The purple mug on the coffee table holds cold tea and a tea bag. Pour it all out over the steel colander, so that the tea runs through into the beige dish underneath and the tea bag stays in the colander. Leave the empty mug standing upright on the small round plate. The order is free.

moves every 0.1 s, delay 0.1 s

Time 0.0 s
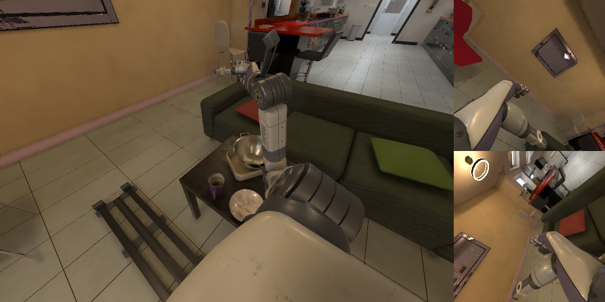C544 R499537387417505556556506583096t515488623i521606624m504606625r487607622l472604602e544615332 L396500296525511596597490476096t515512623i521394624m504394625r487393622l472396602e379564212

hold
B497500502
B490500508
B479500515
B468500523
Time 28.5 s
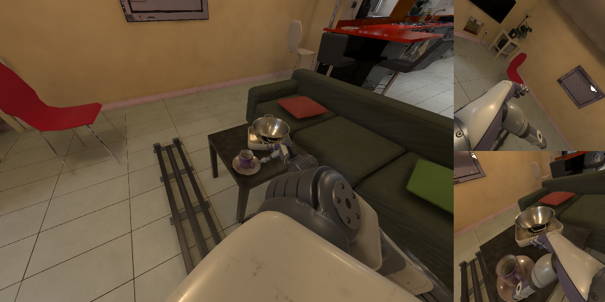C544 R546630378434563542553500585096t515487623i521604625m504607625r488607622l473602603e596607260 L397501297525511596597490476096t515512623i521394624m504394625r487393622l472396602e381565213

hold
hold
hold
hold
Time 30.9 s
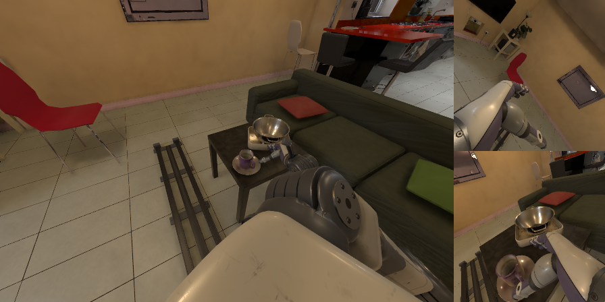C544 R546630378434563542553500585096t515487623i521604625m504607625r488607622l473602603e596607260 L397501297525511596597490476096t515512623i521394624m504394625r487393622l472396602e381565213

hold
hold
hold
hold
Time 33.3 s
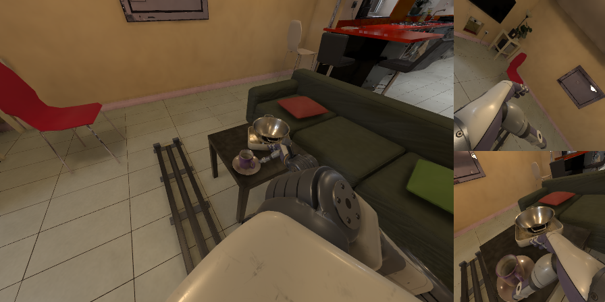C544 R546630378434563542553500585096t515487623i521604625m504607625r488607622l473602603e596607260 L397501297525511596597490476096t515512623i521394624m504394625r487393622l472396602e381565213

hold
hold
hold
hold
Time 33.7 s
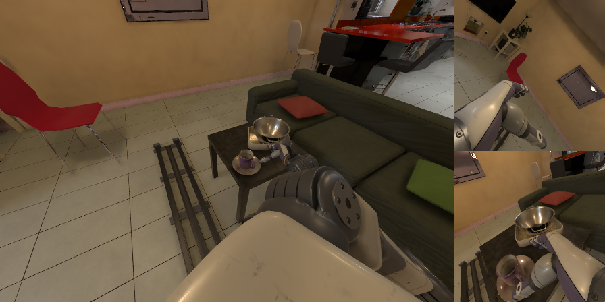C544 R546630378434563542553500585096t515487623i521604625m504607625r488607622l473602603e596607260 L397501297525511596597490476096t515512623i521394624m504394625r487393622l472396602e381565213

hold
hold
hold
hold
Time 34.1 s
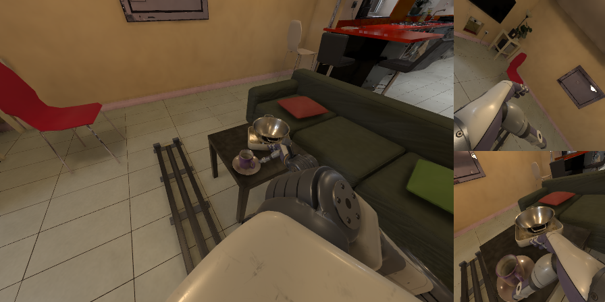C544 R546630378434563542553500585096t515487623i521604625m504607625r488607622l473602603e596607260 L397501297525511596597490476096t515512623i521394624m504394625r487393622l472396602e381565213

hold
hold
hold
hold
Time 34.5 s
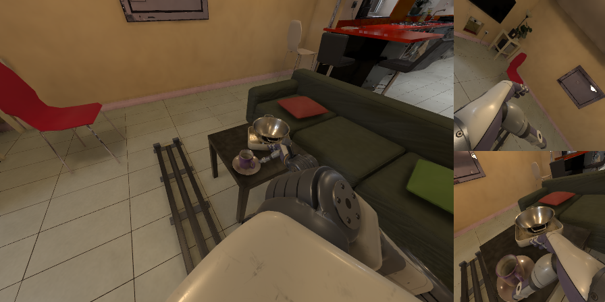C544 R546630378434563542553500585096t515487623i521604625m504607625r488607622l473602603e596607260 L397501297525511596597490476096t515512623i521394624m504394625r487393622l472396602e381565213

hold
hold
hold
hold
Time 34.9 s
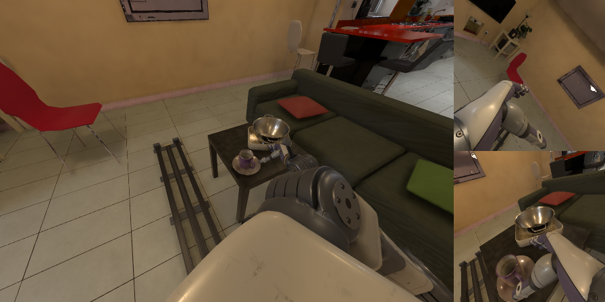C544 R546630378434563542553500585096t515487623i521604625m504607625r488607622l473602603e596607260 L397501297525511596597490476096t515512623i521394624m504394625r487393622l472396602e381565213

done
